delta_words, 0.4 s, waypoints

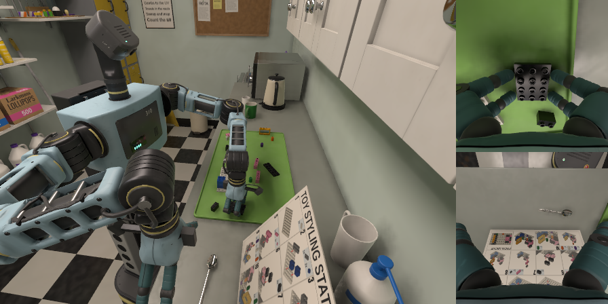R -105 414 223, 0 100 0, 12 0 99, 112, tips 19 -95 113, 19 94 113, -19 94 113, -19 -94 113. L 30 630 567, 0 100 0, -32 0 -95, 47, tips 19 32 116, 19 -32 115, -19 -32 115, -19 32 115. Base. Camera 636, 0 55 83, 100 0 0

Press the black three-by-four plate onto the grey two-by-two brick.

R right 0 tipaway 0i500500500m500500500r500500500 L down 1 tipaway 0 close 18t500491494i500509494m500510494r500490494 B500500500
